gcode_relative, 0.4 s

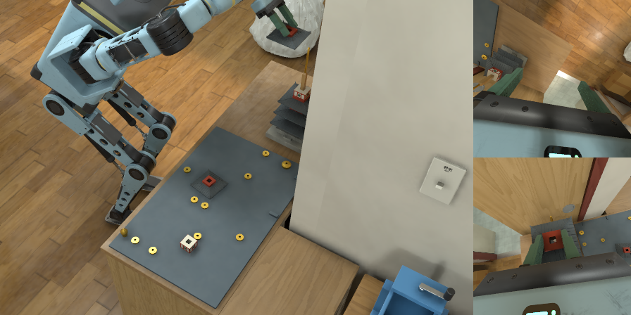R 628 -43 1156, 70 -22 -68, -30 -95 0, 35. L 566 162 1130, 0 0 -100, 0 100 0, 110. Base. Camera 854 -1401 2143, -17 64 -75, 96 29 2

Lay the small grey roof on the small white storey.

T1 G91 G1 X42.6 Y-13.8 Z-0.2 A0.0 B0.0 C0.0 S26.4
